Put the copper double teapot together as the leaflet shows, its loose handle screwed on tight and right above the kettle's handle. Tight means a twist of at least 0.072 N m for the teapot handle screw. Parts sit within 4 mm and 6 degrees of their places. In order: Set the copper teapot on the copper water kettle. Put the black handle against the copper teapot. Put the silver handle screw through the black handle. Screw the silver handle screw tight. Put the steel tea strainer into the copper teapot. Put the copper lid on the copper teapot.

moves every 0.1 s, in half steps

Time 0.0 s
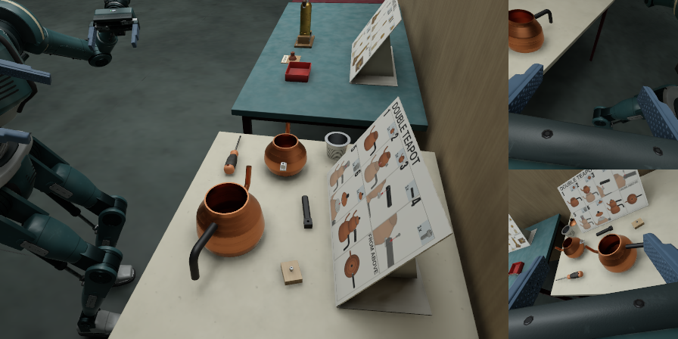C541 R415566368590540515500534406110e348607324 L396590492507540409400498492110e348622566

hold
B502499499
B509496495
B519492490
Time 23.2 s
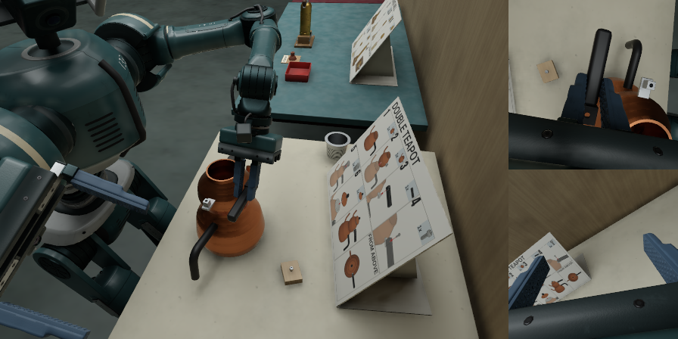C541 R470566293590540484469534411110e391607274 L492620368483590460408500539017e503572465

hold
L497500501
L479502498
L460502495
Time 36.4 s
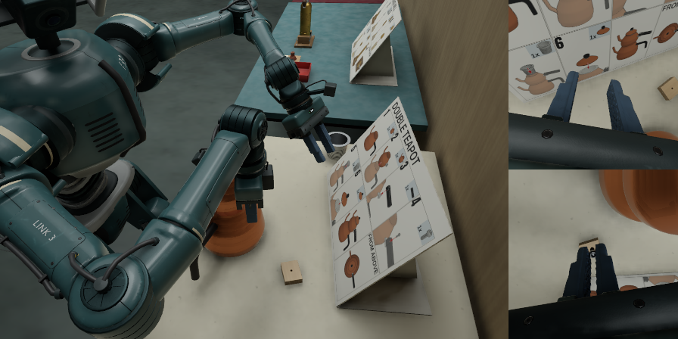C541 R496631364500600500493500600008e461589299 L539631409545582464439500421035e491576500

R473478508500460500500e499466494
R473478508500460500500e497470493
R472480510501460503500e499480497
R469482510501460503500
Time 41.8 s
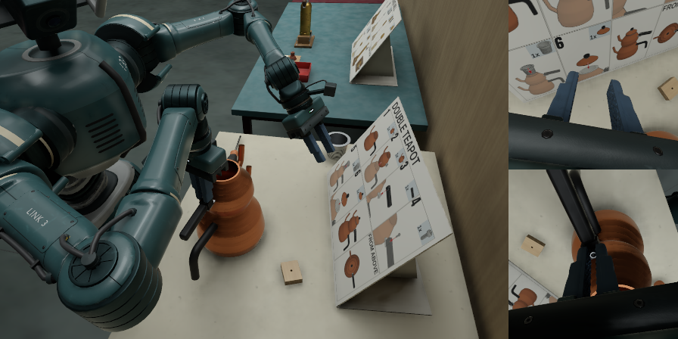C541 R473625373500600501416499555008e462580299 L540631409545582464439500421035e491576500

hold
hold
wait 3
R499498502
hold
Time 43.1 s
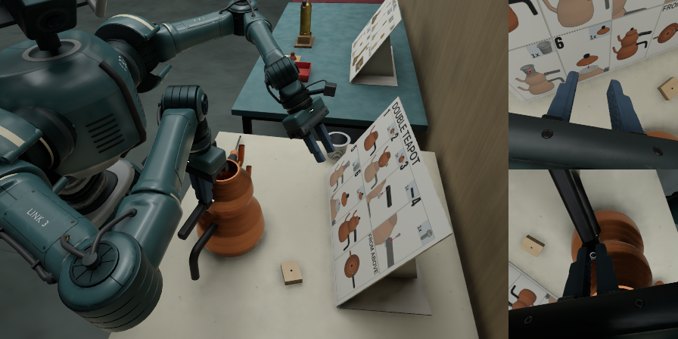C541 R473625373500600501417499555008e462580299 L540631409545582464439500421035e491576500

R500504500500544500500
R500504500500584500500
R500504500500604500500
R500504500500610500500e500492500
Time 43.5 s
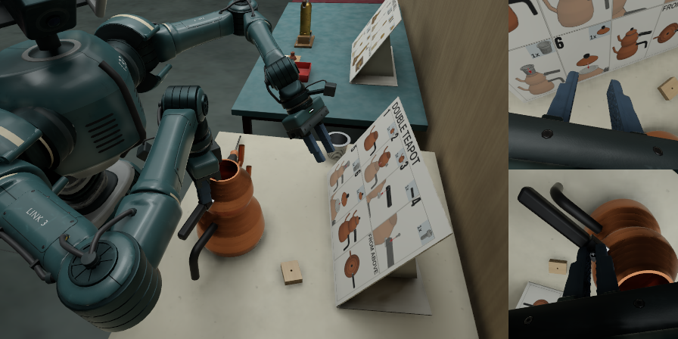C541 R473625373499600501461499592008e462580299 L539631409546582464439500421035e491576500

R500504500500610500500
R500504500500608500500
R500504500500610500500
R500504500500610500500e499492502
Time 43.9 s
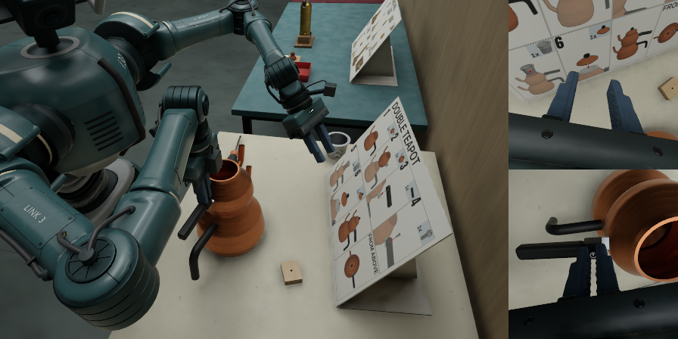C541 R473625373499600501529499596008e462578299 L539631409545582464439500421035e491575500

R499504502498608499500
R499504502500608500500 L500500500
R499504502500610500500
R500502500500608500500
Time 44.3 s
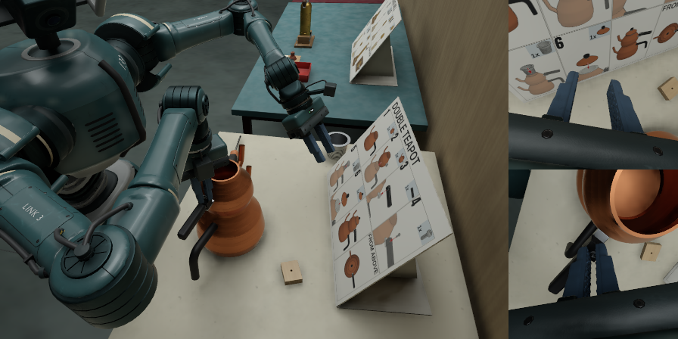C541 R473625373499600501592500538008e462577299 L539631409546582464439500421035e491576500

R500502500500608500500
R500502500501610498500
R500502500498610499500e498484499
R500502500498608499500
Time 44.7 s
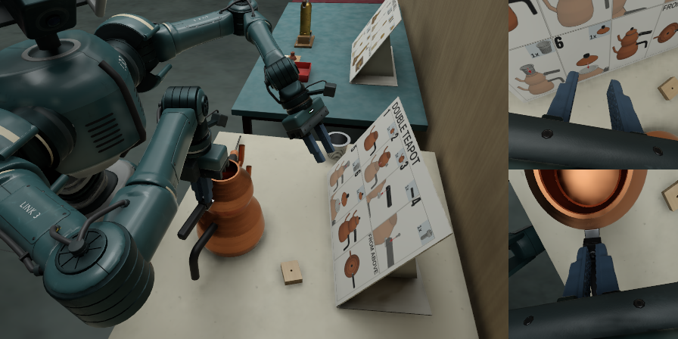C541 R473625373499600501592501461008e461575298 L539631409545582464439500421035e491576500

R500502500498608499500
R500502500500608500500
R500502500500608500500
R500502500498608499500
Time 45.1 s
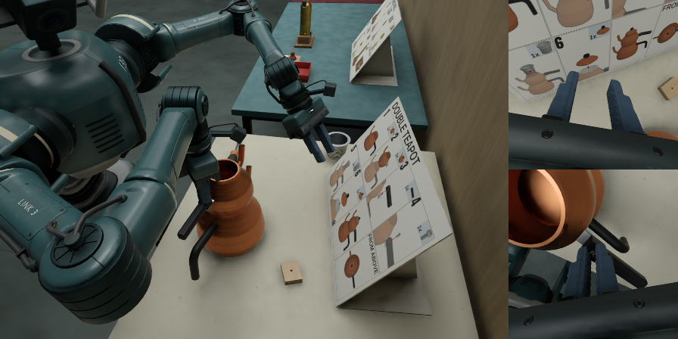C541 R473625373499600502538502408008e461573298 L539631409546582464439500421035e491576500

R500502500498608499500
R500502500498608499500
R500502500501608498500
R500502500499608497500
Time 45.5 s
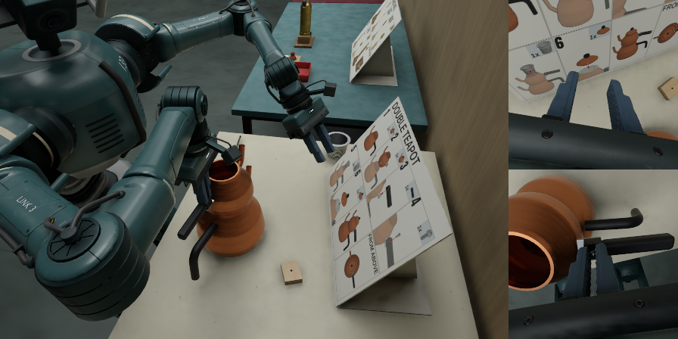C541 R473625373500600502462502407008e461571298 L539631409546582464439500421035e491576500

R500502500498610499500
R500502500500610500500
R500502500500608500500e499482502
R500502500500600500500
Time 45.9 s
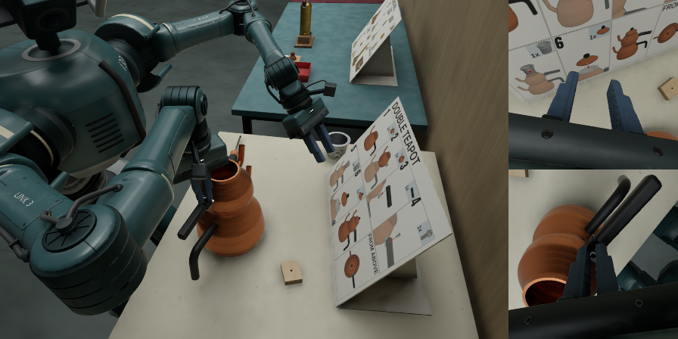C541 R473625373500600501408500461008e461569299 L539631409546582464439500421035e491576500

R500502500500564500500
R500502500500526500500
hold
hold
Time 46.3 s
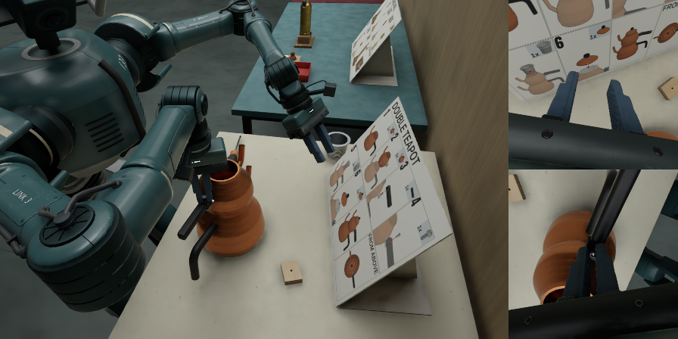C541 R473625373500600501402500481008e461567299 L539631409545582464439500421035e491576500

R500502500500500500510
R500502500500500500508
hold
hold
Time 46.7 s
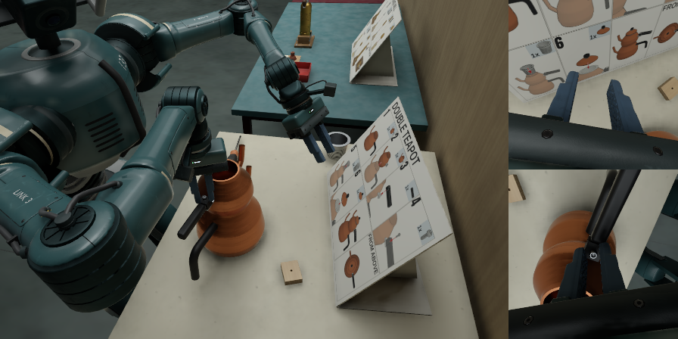C541 R473626373500600501402500481016e461567299 L539631409545582464439500421035e491576500

R500500500500492500500
R500500500500454500500
R500498500500412500500
R500498500499392502500
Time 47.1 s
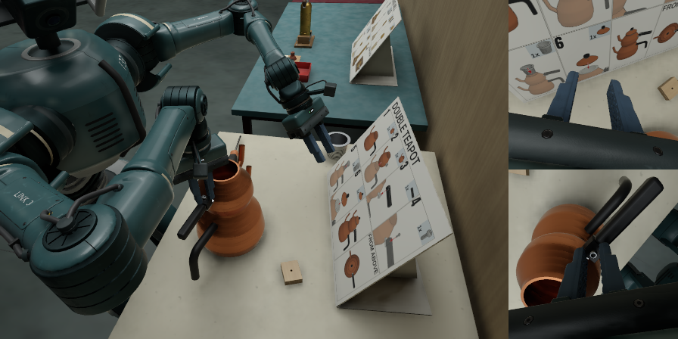C541 R473625373500600501418501442016e461569299 L539631409545582464439500421035e491576500

R500498500501388503500
R500500500502388501500
R500500500502388501500
R500500500500388500500e502508501
